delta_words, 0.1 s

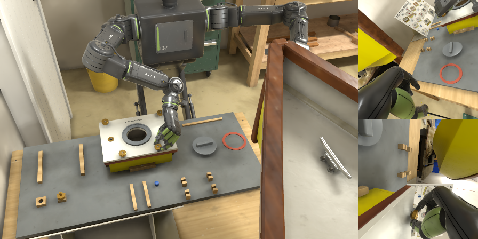R -64 963 847, -62 62 -49, 62 0 -78, 7, tips 15 31 123, 16 63 125, 6 43 67, -10 40 59, -21 40 54. L 369 904 998, 0 100 -1, 54 1 84, 22, tips 15 -21 124, 15 -73 125, 7 -43 74, -10 -40 66, -21 -39 60. Base. Camera 1095, 1 70 71, 100 -1 0

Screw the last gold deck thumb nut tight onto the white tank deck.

R right 1 up 1 near 1 tipnear 1 cw 8 close 7t506544475i509457473m500500497r500501499l500501498 L right 0 tipaway 0 close 1t500501500i500500500m500500500r500500499l500500500 B500500500
